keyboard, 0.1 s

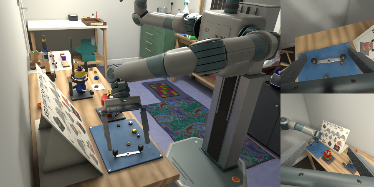R -32 78 1239, -28 42 -86, -90 20 39, 128. L -15 522 644, 21 77 -60, -95 0 -32, 128. Base. Camera 575, 2 45 89, 100 -5 0

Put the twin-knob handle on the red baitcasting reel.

L> a1 f1 w1
